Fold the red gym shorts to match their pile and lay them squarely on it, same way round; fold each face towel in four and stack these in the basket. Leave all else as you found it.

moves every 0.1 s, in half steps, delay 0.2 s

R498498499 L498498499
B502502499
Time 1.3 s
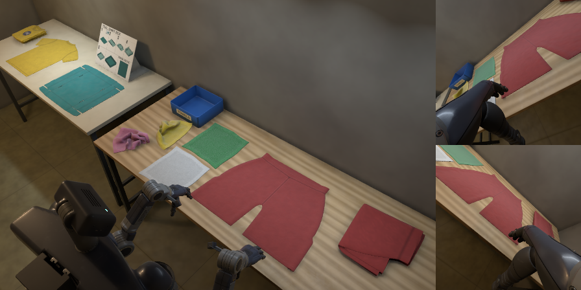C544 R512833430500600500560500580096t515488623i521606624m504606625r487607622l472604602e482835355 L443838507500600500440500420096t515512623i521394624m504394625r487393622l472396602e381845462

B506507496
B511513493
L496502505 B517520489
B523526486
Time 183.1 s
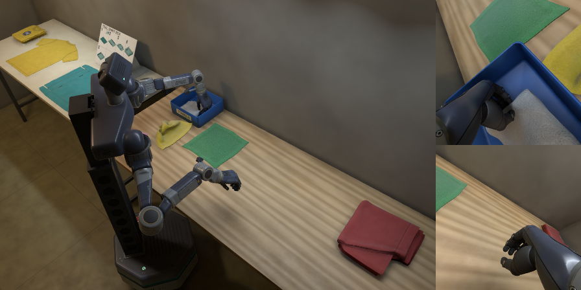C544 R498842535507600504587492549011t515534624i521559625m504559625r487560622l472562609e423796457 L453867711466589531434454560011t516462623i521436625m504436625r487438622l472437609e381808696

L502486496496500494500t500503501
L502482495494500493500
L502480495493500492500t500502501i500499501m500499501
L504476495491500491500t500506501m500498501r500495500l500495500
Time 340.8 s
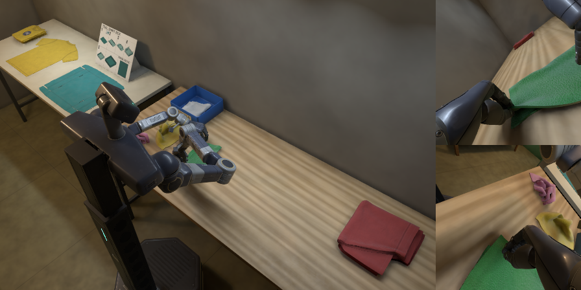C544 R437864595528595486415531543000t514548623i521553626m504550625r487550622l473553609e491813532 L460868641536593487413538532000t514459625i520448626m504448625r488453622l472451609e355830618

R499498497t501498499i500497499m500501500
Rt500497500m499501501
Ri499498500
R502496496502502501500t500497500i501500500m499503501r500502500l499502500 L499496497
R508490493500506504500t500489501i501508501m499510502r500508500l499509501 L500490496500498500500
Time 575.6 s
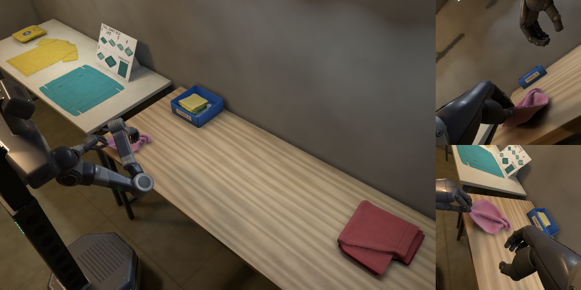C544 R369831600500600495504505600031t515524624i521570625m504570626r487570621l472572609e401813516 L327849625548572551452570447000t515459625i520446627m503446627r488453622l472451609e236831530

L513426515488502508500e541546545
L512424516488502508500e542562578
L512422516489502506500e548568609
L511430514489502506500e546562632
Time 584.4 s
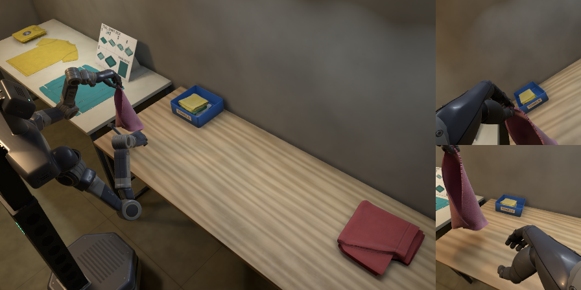C544 R378820592462584539570499571047t515516624i521578625m504578626r487578621l472580609e385833497 L361773647539590519435541436000t515458625i520446627m503447627r488453622l472451609e284801643

R498486499518526508500 L517498492
R497486503519526506500 L517498490
R498488504517526506500 L517498490
R499486506517526506500 L517500490
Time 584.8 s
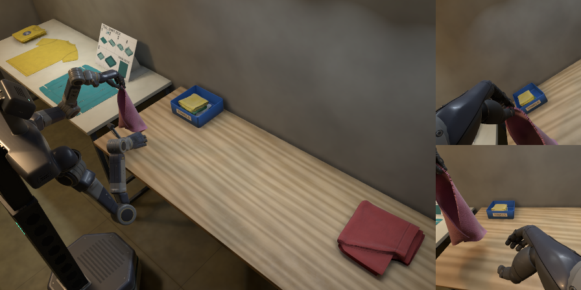C544 R378817593466575557583496555047t515516624i521578625m504578626r487578621l472580609e377839496 L366773646539590519435541436000t515458625i520446627m503447627r488453622l472451609e287800642

R500486509518524504500 L517500490
R500486511518524504500 L517498490e510490498
R499486513517524506500 L516498488e510490498
R498488514517524506500 L516498488
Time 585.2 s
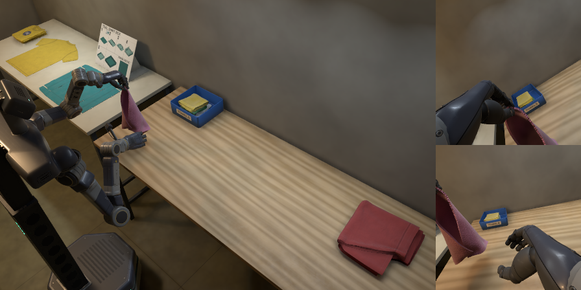C544 R379814595476565572593493537047t515516624i521578625m504578626r487578621l472580609e368844499 L370773644538590519435541436000t515458625i520446627m503447627r488453622l472451609e290799641

R500488515517522506500 L518498488
R499488517515522505500 L516498488
R499488517514522504500 L516500488
R499490517514520504500e501502518 L516498488
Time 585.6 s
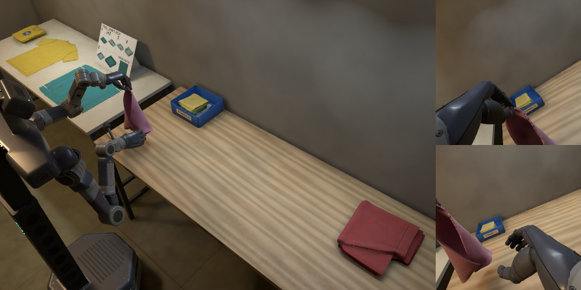C544 R380811599487554583598494519047t515516624i521578625m504578626r487578621l472580609e362847503 L374773642539590519435541436000t515458625i520446627m503447627r488453622l472451609e293797640

R499490517514518504500e503500517 L515498487
R496488518514518504500e508500521 L513498486
R497488516514518504500e509496524 L512500488
R497490516512516503500e512496523 L511500490
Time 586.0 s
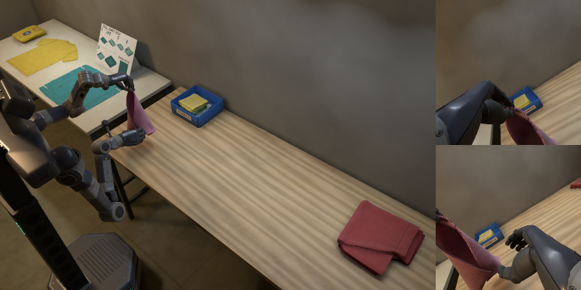C544 R380808604498545589600496504047t515516624i521578625m504578626r487578621l472580609e363847507 L378773639539590519435541436000t515458625i520446627m503447627r488453622l472451609e296796639

R497492516510514502500 L511498490
R498492514510512502500 L511498490
R496492514508512501500 L509498491
R497494512505510502500 L506498492
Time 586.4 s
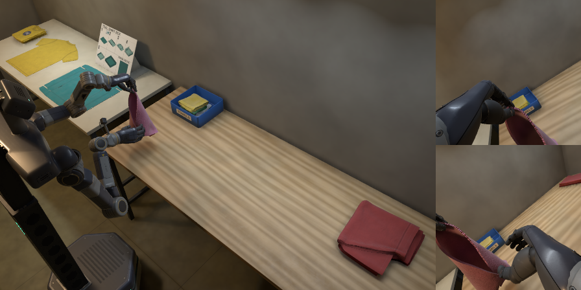C544 R380806608507537593600499493047t515516624i521578625m504578626r487578621l472580609e365846512 L381773637539590519435541436000t515458625i520446627m503447627r488453622l472451609e298795638

R498496505504506502500 L502498495
hold
hold
hold
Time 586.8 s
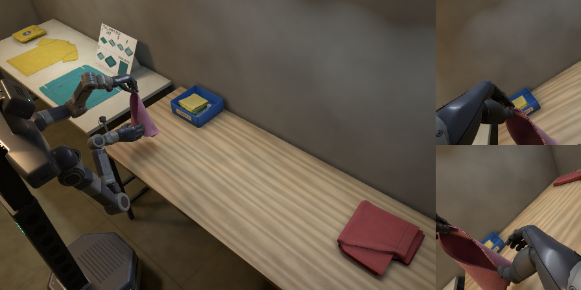C544 R380805609512535593599500487047t515516624i521578625m504578626r487578621l472580609e366845515 L382773637539590519435541436000t515458625i520446627m503447627r488453622l472451609e299795637

R498498499
hold
hold
hold
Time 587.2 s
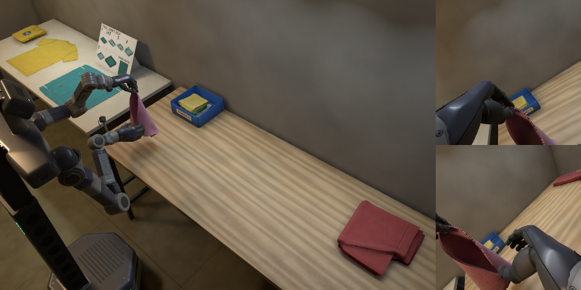C544 R380805609512535593599500487047t515516624i521578625m504578626r487578621l472580609e366845516 L382773637539590519435541436000t515458625i520446627m503447627r488453622l472451609e299795637

hold
hold
hold
hold
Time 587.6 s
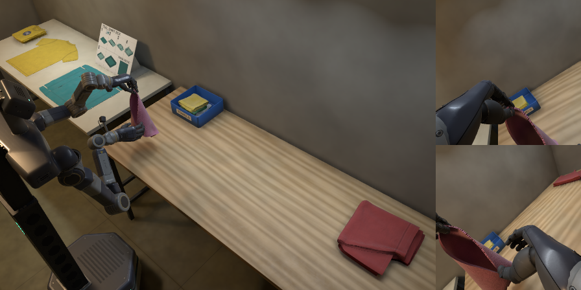C544 R380805609512535593599500487047t515516624i521578625m504578626r487578621l472580609e366845516 L382773637539590519435541436000t515458625i520446627m503447627r488453622l472451609e299795637

hold
hold
hold
hold
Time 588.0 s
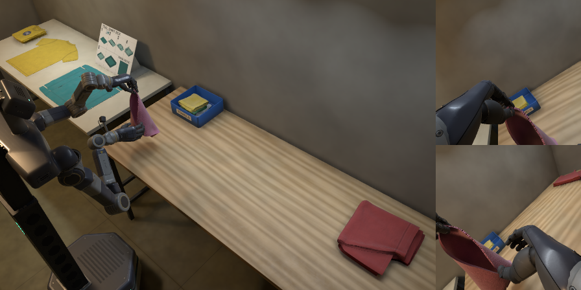C544 R380805609512535593599500487047t515516624i521578625m504578626r487578621l472580609e366845516 L382773637539590519435541436000t515458625i520446627m503447627r488453622l472451609e299795637

hold
hold
hold
hold
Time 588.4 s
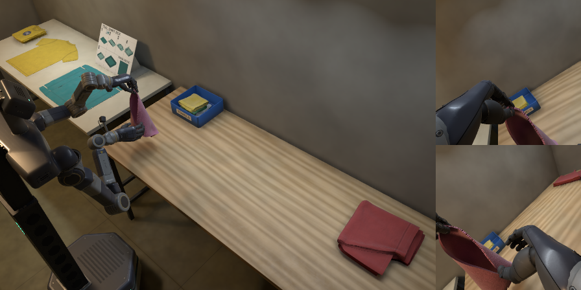C544 R380805609512535593599500487047t515516624i521578625m504578626r487578621l472580609e366845516 L382773637539590519435541436000t515458625i520446627m503447627r488453622l472451609e299795637

hold
hold
hold
hold
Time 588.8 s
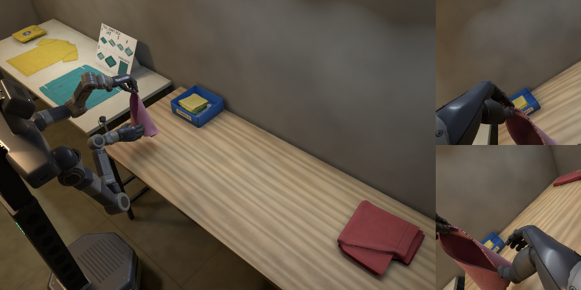C544 R380805609512535593599500487047t515516624i521578625m504578626r487578621l472580609e366845516 L382773637539590519435541436000t515458625i520446627m503447627r488453622l472451609e299795637

hold
hold
hold
hold
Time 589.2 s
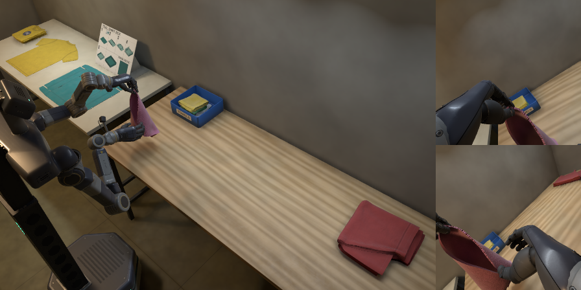C544 R380805609512535593599500487047t515516624i521578625m504578626r487578621l472580609e366845516 L382773637539590519435541436000t515458625i520446627m503447627r488453622l472451609e299795637

hold
R498498504
R500498511
R500496515
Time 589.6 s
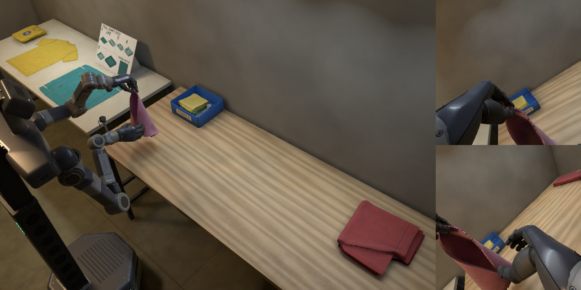C544 R380805610512535593599500488047t515516624i521578625m504578626r487578621l472580609e366845516 L382773636539590519435541436000t515458625i520446627m503447627r488453622l472451609e299795637

R500496515
R501496518
R502496521
R504496521
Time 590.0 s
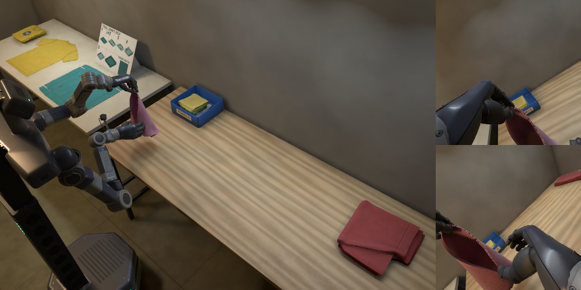C544 R381804614512535593599500487047t515516624i521578625m504578626r487578621l472580609e369843520 L382773637539590519435541436000t515458625i520446627m503447627r488453622l472451609e299795637

R505498522
R507496523
R509496524
R508496526e517486516
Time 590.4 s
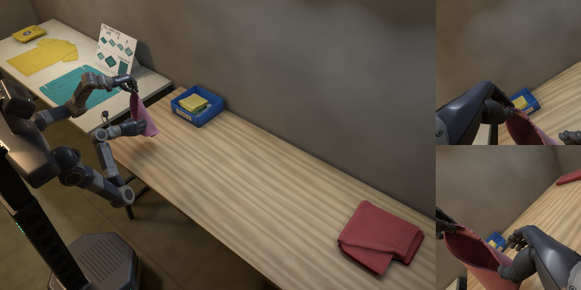C544 R383804620512535593599500487047t515516624i521578625m504578626r487578621l472580609e372840524 L382773637539590519435541436000t515458625i520446627m503447627r488453622l472451609e299795637

R511496525e517484516
R513496525e515486515
R516498527e513488515
R517498525e512490512
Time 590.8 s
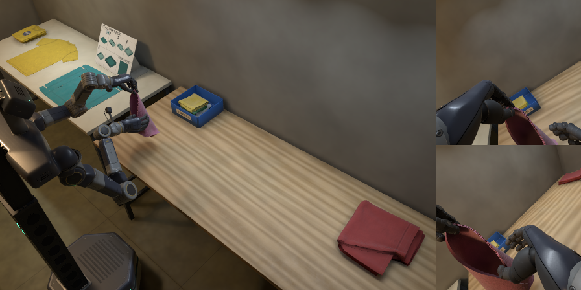C544 R385803625512535593599500487047t515516624i521578625m504578626r487578621l472580609e375837527 L382773637539590519435541436000t515458625i520446627m503447627r488453622l472451609e299795637

R519500522e510492507
R516504507e506498496
R515508491
R515514481
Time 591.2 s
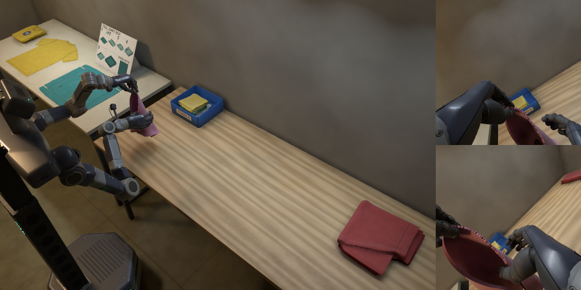C544 R390804630512535593599500488047t515516624i521578625m504578626r487578621l472580609e377836529 L382773637539590519435541436000t515458625i520446627m503447627r488453622l472451609e299795637

R517518477
R516518479
R513518480
R511518481
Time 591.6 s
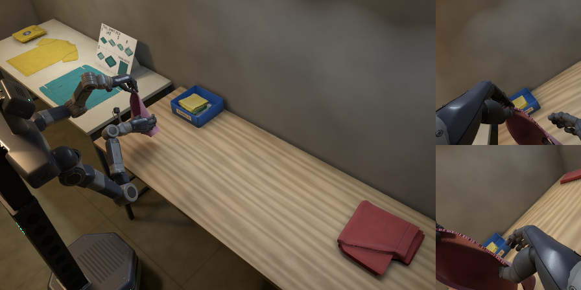C544 R394808626512535593599500488047t515516624i521578625m504578626r487578621l472580609e375839522 L382773636539590519435541436000t515458625i520446627m503447627r488453622l472451609e299795637

R507516484
R505516485
R505514485
R505514485
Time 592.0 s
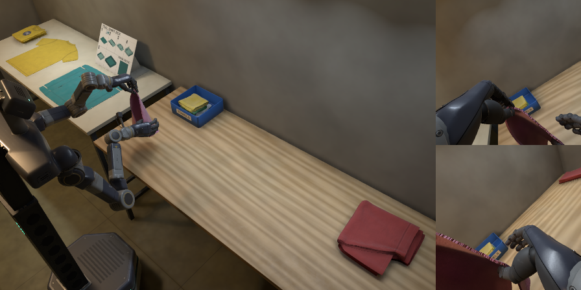C544 R396812622512535593599500488047t515516624i521578625m504578626r487578621l472580609e371842517 L382773637539590519435541436000t515458625i520446627m503447627r488453622l472451609e299795637

R503512488
R500512489e491506485
R500510491e493504486
R501504494e495504491
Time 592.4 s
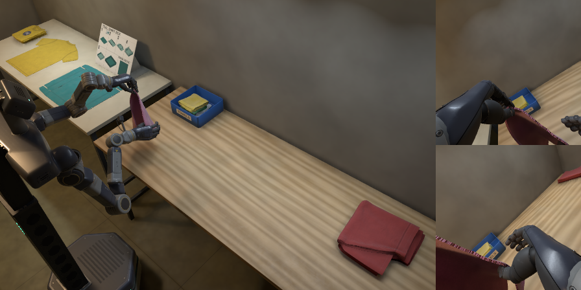C544 R397815620512535593599500488047t515516624i521578625m504578626r487578621l472580609e367845513 L382773637539590519435541436000t515458625i520446627m503447627r488453622l472451609e299795637

R499500497e499502497
Re503500499
hold
hold
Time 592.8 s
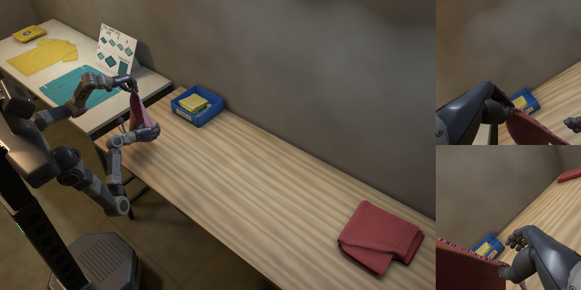C544 R397816619512534593599500488047t515516624i521578625m504578626r487578621l472580609e366845512 L382773637539590519435541436000t515458625i520446627m503447627r488453622l472451609e299795637

hold
hold
hold
hold
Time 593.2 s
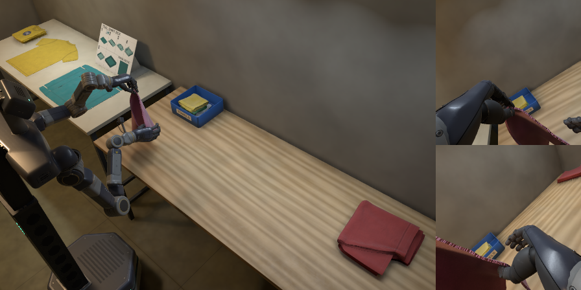C544 R397816619512535593599500488047t515516624i521578625m504578626r487578621l472580609e367845512 L382773637539590519435541436000t515458625i520446627m503447627r488453622l472451609e299795637

hold
hold
hold
hold
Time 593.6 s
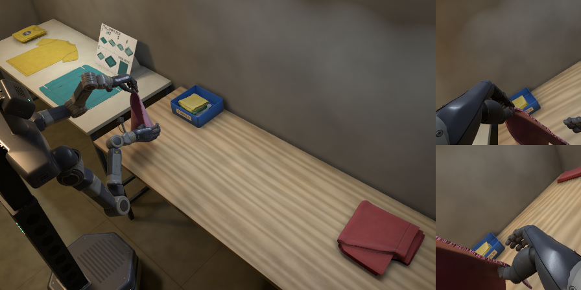C544 R397816619512535593599500488047t515516624i521578625m504578626r487578621l472580609e367845512 L382773637539590519435541436000t515458625i520446627m503447627r488453622l472451609e299795637

hold
hold
hold
hold
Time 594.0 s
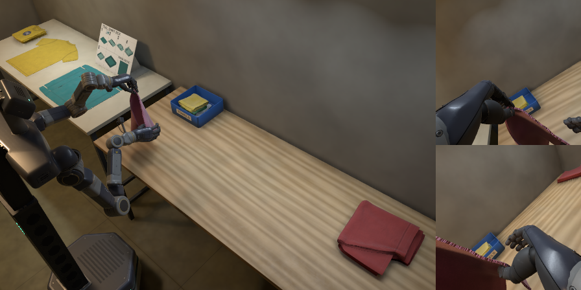C544 R397816619512535593599500488047t515516624i521578625m504578626r487578621l472580609e367845512 L382773637539590519435541436000t515458625i520446627m503447627r488453622l472451609e299795637

hold
hold
hold
hold
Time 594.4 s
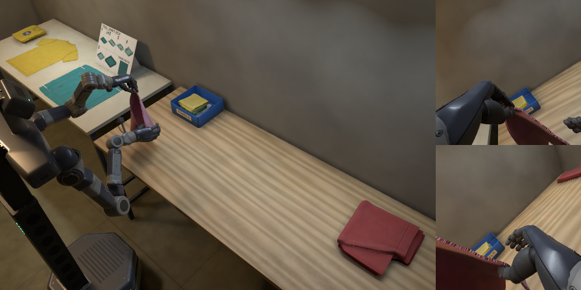C544 R397816619512535593599500488047t515516624i521578625m504578626r487578621l472580609e367845512 L382773637539590519435541436000t515458625i520446627m503447627r488453622l472451609e299795637

hold
hold
hold
hold
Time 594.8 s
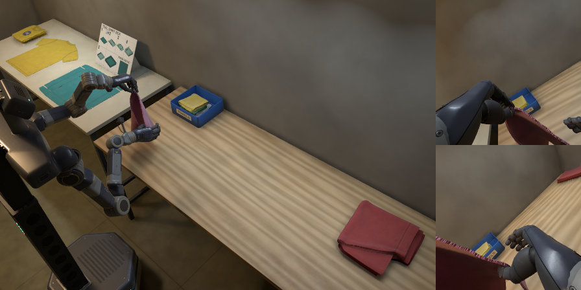C544 R397816619512535593599500488047t515516624i521578625m504578626r487578621l472580609e367845512 L382773637539590519435541436000t515458625i520446627m503447627r488453622l472451609e299795637

hold
hold
hold
hold
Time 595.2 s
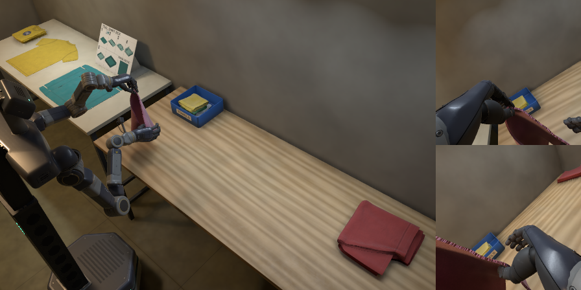C544 R397816619512535593599500488047t515516624i521578625m504578626r487578621l472580609e367845512 L382773637539590519435541436000t515458625i520446627m503447627r488453622l472451609e299795637

hold
hold
hold
hold
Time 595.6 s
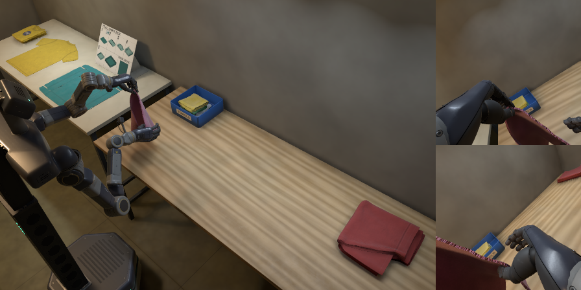C544 R397816619512535593599500488047t515516624i521578625m504578626r487578621l472580609e367845512 L382773637539590519435541436000t515458625i520446627m503447627r488453622l472451609e299795637

hold
hold
hold
hold
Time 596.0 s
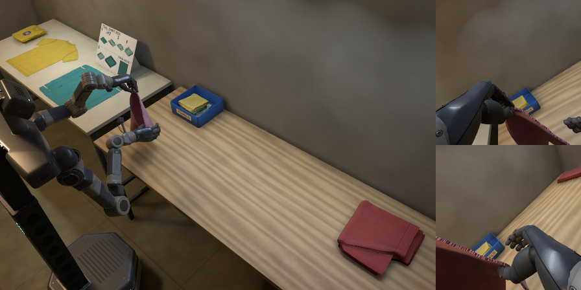C544 R397816619512535593599500488047t515516624i521578625m504578626r487578621l472580609e367845512 L382773637539590519435541436000t515458625i520446627m503447627r488453622l472451609e299795637

hold
hold
hold
hold
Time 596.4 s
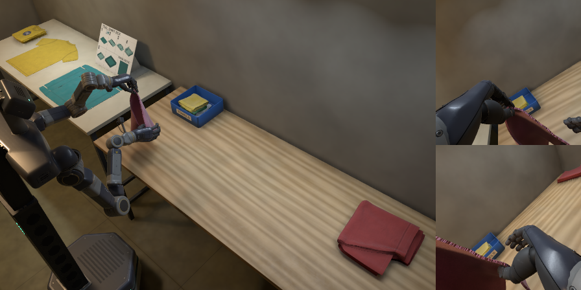C544 R397816619512535593599500488047t515516624i521578625m504578626r487578621l472580609e367845512 L382773637539590519435541436000t515458625i520446627m503447627r488453622l472451609e299795637

hold
hold
R496504498t500506500i500495500m500494500r500495500l500495500
R495512498502504501500
R493518497503506499500i500495500m500494500r500495500l500495500
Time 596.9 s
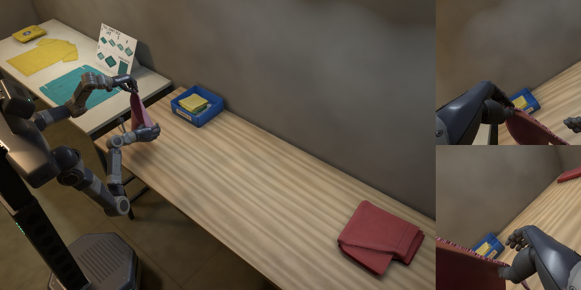C544 R397816619512534593599500487042t515519624i521575625m504575626r487576621l472577609e366845512 L382773637539590519435541436000t515458625i520446627m503447627r488453622l472451609e299795637

R491518496501504498500t500501500i500499500m500499500r500493500l500494500
R492520494500506500500t501507499i500496499m500498499r500493500l500494500
R492522494502508501500t500502500i500498500m500498500r500499500l500499500
R490524493503508499500t500505499i500497499m500497499r500497500l501497500 L499498497
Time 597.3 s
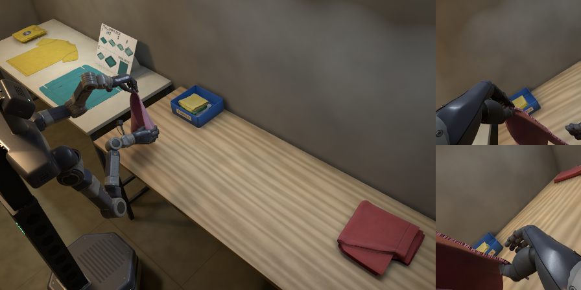C544 R396820618516534593599500483034t515522624i521572625m504572625r487569621l472571609e361847510 L382773637539590519435541436000t515458625i520446627m503447627r488453622l472451609e299795637

R490522493503508499500t500499500i500500501m500499500r500502500l501502500
R490520493503508499500
R492520494503508499500t500498501
R493520492503508499500
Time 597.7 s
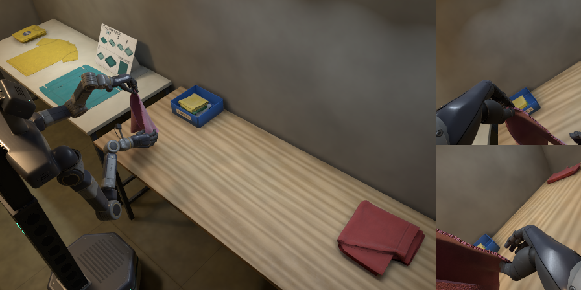C544 R394826617522532592597500477030t515525624i521570626m504569625r487569621l473571609e355849509 L382773636539590519435541436000t515458625i520446627m503447627r488453622l472451609e299795637

R493518492503510499500
R494516493502508501500
R496512494503506499500
R496508494503506499500
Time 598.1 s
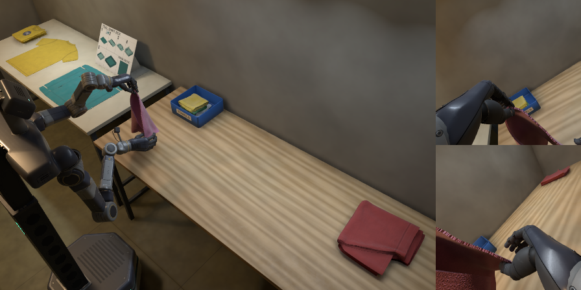C544 R393830616528530591596500471031t515524625i521570626m504569625r487570621l473572609e352850508 L382773636539590519435541436000t515458625i520446627m503447627r488453622l472451609e299795637

R495508496500506500500
R497504497
hold
hold
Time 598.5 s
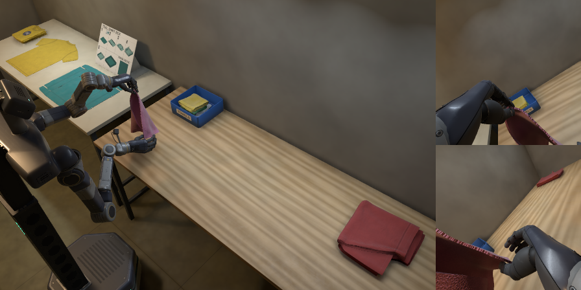C544 R393832615531530590594500467031t515524625i521570626m504569625r487570621l473572609e351850508 L382773636539590519435541436000t515458625i520446627m503447627r488453622l472451609e299795637

hold
hold
hold
hold
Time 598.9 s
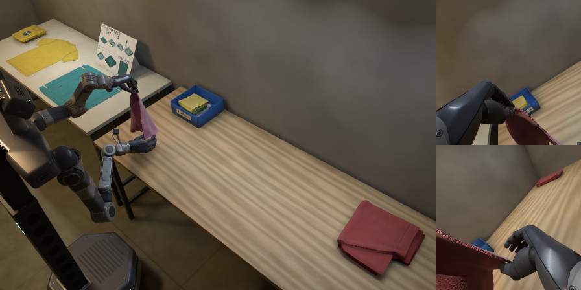C544 R393832615531530590594500467031t515524625i521570626m504569625r487570621l473572609e351850508 L382773636539590519435541436000t515458625i520446627m503447627r488453622l472451609e299795637

hold
hold
hold
hold
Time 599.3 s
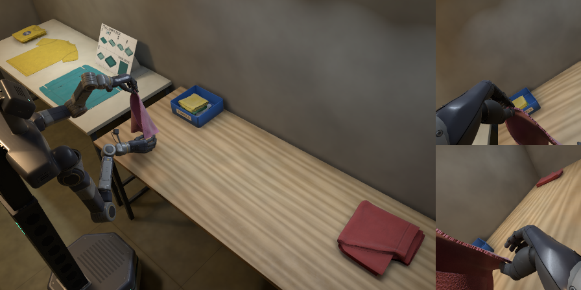C544 R393832615531530590594500467031t515524625i521570626m504569625r487570621l473572609e351850508 L382773636539590519435541436000t515458625i520446627m503447627r488453622l472451609e299795637

hold
R496500498t500506500i500493500m500496501r500495500l500495500
R492500499
R492500499t500506500i500493500m500495500r500495500
R493498497t500505500i500493500m500494500r500495500l500495500
R492498499t500505500i500493500m500494500r500495500l500495500
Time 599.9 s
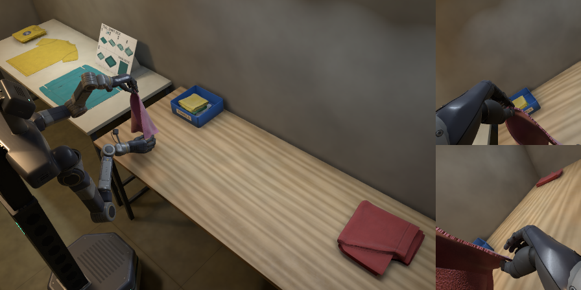C544 R392832615531530590594500467020t515529625i521564626m504566626r487565621l473567609e350850508 L382773636539590519435541436000t515458625i520446627m503447627r488453622l472451609e299795637

R492498499t500505500i500493500m500494500r500495500l500495500
R492500499t500505499i500492499m500494499r500495500l500495500
R492500499t500505499i500493499m500494499r500495500l500495500
R493500497t500505500i500493499m500494500r500495500l500495500
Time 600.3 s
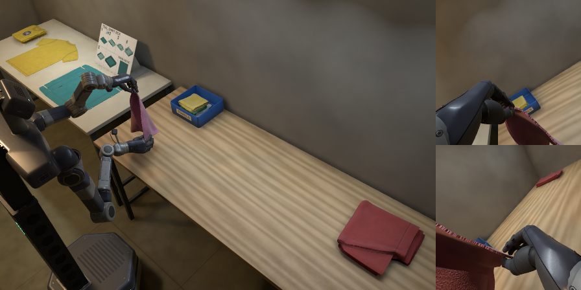C544 R391832615531530590594500467007t515535625i521555626m504558626r487559622l473562609e350850508 L382773636539590519435541436000t515458625i520446627m503447627r488453622l472451609e299795637

R495498498i500494499m500495500r500495500l500495500
R496498498t500505500i500494498m500495500r500495500l500495500
Rt499506499m500494499r500495500l500495500
Rt499503499i500497499m500494499r500494500l500494500
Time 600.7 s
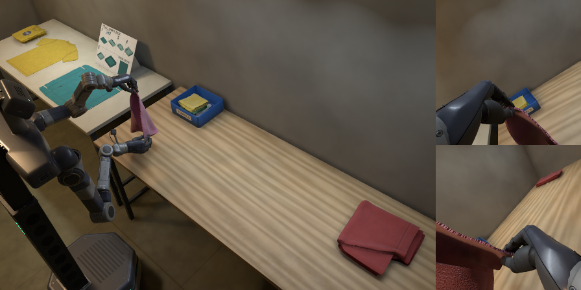C544 R390832615531530590594500467002t516535626i521552626m504553626r487553622l472555609e350850508 L382773636539590519435541436000t515458625i520446627m503447627r488453622l472451609e299795637

Rt501516495i499491497m500497498
Rt502528489i498485494m501495496
Rt504537483i497480491m501493495
hold
